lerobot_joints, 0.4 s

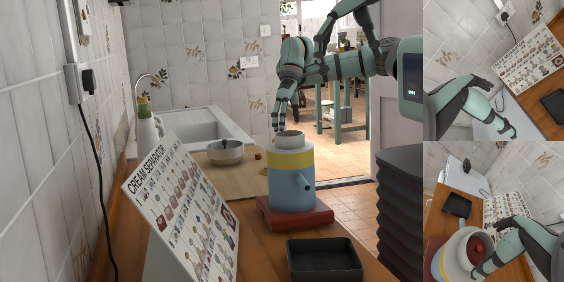R joints 73 41 -50 112 95 -94 63, 439 -7 265, -1 0 -100, 70 71 -1, 81, tips 12 -10 103, 20 89 104, 5 90 105. L joints 78 93 -38 101 126 -107 64, 444 382 450, 0 0 -100, -100 0 0, 81, tips 13 10 103, 18 -89 104, 3 -90 105. Torso joints 378. Base. Camera 747 1065 502, -9 -97 -23, -99 12 -10
{"right_j1.pos": 73.3, "right_j2.pos": 40.8, "right_j3.pos": -49.8, "right_j4.pos": 111.5, "right_j5.pos": 95.0, "right_j6.pos": -94.2, "right_j7.pos": 63.4, "right_grip.pos": 100, "right_thumb_x.pos": 12.3, "right_thumb_y.pos": -10.2, "right_thumb_z.pos": 103.1, "right_index_x.pos": 20.2, "right_index_y.pos": 89.4, "right_index_z.pos": 104.1, "right_middle_x.pos": 5.4, "right_middle_y.pos": 89.8, "right_middle_z.pos": 105.5, "left_j1.pos": 77.8, "left_j2.pos": 93.2, "left_j3.pos": -38.4, "left_j4.pos": 100.5, "left_j5.pos": 126.3, "left_j6.pos": -107.3, "left_j7.pos": 64.1, "left_grip.pos": 100, "left_thumb_x.pos": 12.7, "left_thumb_y.pos": 10.3, "left_thumb_z.pos": 103.3, "left_index_x.pos": 17.8, "left_index_y.pos": -89.0, "left_index_z.pos": 104.3, "left_middle_x.pos": 3.5, "left_middle_y.pos": -89.5, "left_middle_z.pos": 105.3, "t1.pos": 377.9, "forward.pos": 0.0, "left.pos": 0.0, "turn_left.pos": 0.0}

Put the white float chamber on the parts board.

{"right_j1.pos": 73.0, "right_j2.pos": 40.5, "right_j3.pos": -49.9, "right_j4.pos": 111.7, "right_j5.pos": 94.3, "right_j6.pos": -93.9, "right_j7.pos": 63.5, "right_grip.pos": 100, "right_thumb_x.pos": 12.3, "right_thumb_y.pos": -10.4, "right_thumb_z.pos": 103.0, "right_index_x.pos": 20.2, "right_index_y.pos": 89.6, "right_index_z.pos": 104.7, "right_middle_x.pos": 5.3, "right_middle_y.pos": 90.0, "right_middle_z.pos": 105.4, "left_j1.pos": 77.7, "left_j2.pos": 93.3, "left_j3.pos": -38.3, "left_j4.pos": 100.4, "left_j5.pos": 126.3, "left_j6.pos": -107.2, "left_j7.pos": 64.0, "left_grip.pos": 100, "left_thumb_x.pos": 12.7, "left_thumb_y.pos": 10.3, "left_thumb_z.pos": 103.3, "left_index_x.pos": 17.8, "left_index_y.pos": -89.0, "left_index_z.pos": 104.3, "left_middle_x.pos": 3.5, "left_middle_y.pos": -89.5, "left_middle_z.pos": 105.3, "t1.pos": 377.9, "forward.pos": 0.1, "left.pos": 0.1, "turn_left.pos": 0.0}
